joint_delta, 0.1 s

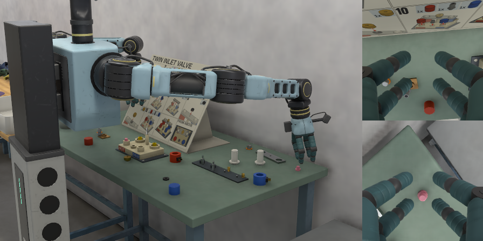R joints 85 30 -97 44 -93 73 -44, 652 -317 821, 14 -8 -99, -50 -87 0, 21, tips 19 -18 131, 19 19 131, -19 19 131, -19 -19 131. L joints 104 86 -102 129 -88 91 -47, 362 321 908, 0 0 -100, 0 -100 0, 26, tips 19 21 131, 19 -21 131, -19 -21 131, -19 21 131. Torso joints 628. Base. Camera -436 -1393 1354, 49 83 -27, 86 -51 -1

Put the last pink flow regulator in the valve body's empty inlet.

R486495498494498486502500t500500500i500500500m500500500r500500500 L500500500500500500500501t500500500i500500500m500500500r500500500
